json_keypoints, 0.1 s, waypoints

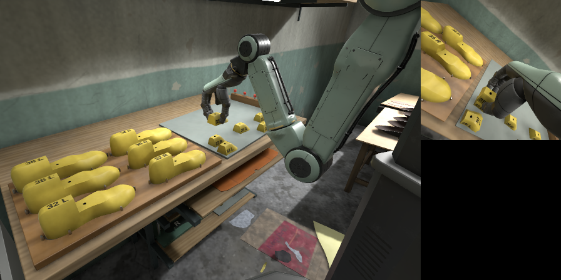R 430 199 135, -3 -2 -100, 88 47 -4, 33, tips 19 28 148, 30 79 150, 8 82 150, -13 51 68. Base. Camera -256 448 444, 83 -28 -48, -31 -95 2
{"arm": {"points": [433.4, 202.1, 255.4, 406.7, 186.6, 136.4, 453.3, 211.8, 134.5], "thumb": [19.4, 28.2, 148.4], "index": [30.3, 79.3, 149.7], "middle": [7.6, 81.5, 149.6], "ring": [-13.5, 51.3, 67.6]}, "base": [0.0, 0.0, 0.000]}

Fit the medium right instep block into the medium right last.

{"arm": {"points": [422.0, 346.0, 255.0, 402.9, 334.5, 135.6, 436.3, 353.2, 134.6], "thumb": [21.7, 52.8, 141.6], "index": [29.6, 68.1, 146.6], "middle": [7.6, 69.2, 145.3], "ring": [-13.4, 50.0, 69.0]}}
